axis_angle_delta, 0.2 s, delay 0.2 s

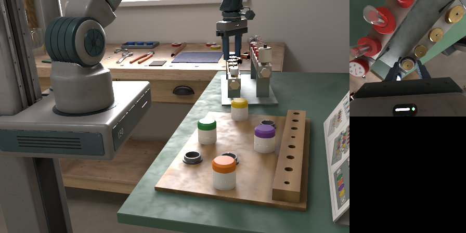R 394 505 106, 0 0 -100, -63 -78 0, 47. Base. Camera 484 -824 397, -21 91 -36, 98 21 -6

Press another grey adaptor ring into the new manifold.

position: 1.2 -4.5 3.8; rotation: -0.05 0.00 1.00 1.8
base: 0.0 0.0 0.0
